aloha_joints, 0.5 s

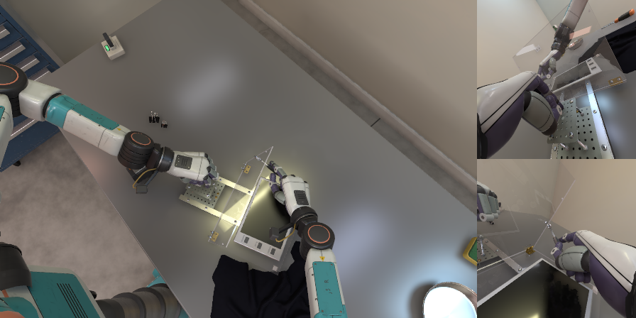R joints 73 39 -106 82 -10 17 110, 544 -18 48, -10 57 -82, 70 62 35, 0, tips 33 78 94, 29 110 116, 5 29 74, -8 26 68, -19 29 65. L joints 66 65 -100 126 18 -19 56, 410 99 71, 17 -30 -94, -66 67 -33, 0, tips 22 -44 80, 19 -42 116, 6 -36 87, -9 -31 78, -20 -32 71. Torso joints 495. Camera 362 -181 886, 18 32 -93, 76 -64 -8
[1.149, 1.143, -1.745, 2.193, 0.313, -0.340, 0.971, 0.00, 0.022, -0.044, 0.080, 0.019, -0.042, 0.116, 0.006, -0.036, 0.087, -0.009, -0.031, 0.078, -0.020, -0.032, 0.071, 1.282, 0.675, -1.851, 1.439, -0.167, 0.297, 1.922, 0.00, 0.033, 0.078, 0.094, 0.029, 0.110, 0.116, 0.005, 0.029, 0.074, -0.008, 0.026, 0.068, -0.019, 0.029, 0.065, 0.495]

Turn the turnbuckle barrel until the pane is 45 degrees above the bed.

[1.129, 1.140, -1.744, 2.180, 0.298, -0.339, 0.975, 0.00, 0.021, -0.045, 0.080, 0.020, -0.038, 0.114, 0.007, -0.037, 0.087, -0.009, -0.031, 0.078, -0.019, -0.032, 0.072, 1.279, 0.740, -1.856, 1.535, -0.174, 0.257, 1.906, 0.00, 0.033, 0.078, 0.094, 0.029, 0.110, 0.116, 0.005, 0.029, 0.074, -0.009, 0.026, 0.069, -0.019, 0.029, 0.064, 0.495]
